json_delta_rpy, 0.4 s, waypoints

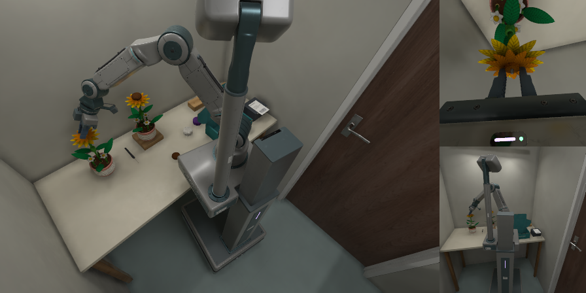R 397 527 285, 1 53 -85, -100 1 -1, 22. Base. Camera -379 415 1019, 48 -38 -79, -54 -84 8

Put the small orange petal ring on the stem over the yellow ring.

{"arm": {"position": {"x": 0.8, "y": -0.3, "z": -3.4}, "rotation": {"roll": 0.2, "pitch": 0.4, "yaw": 6.0}, "grip": 0.12}}
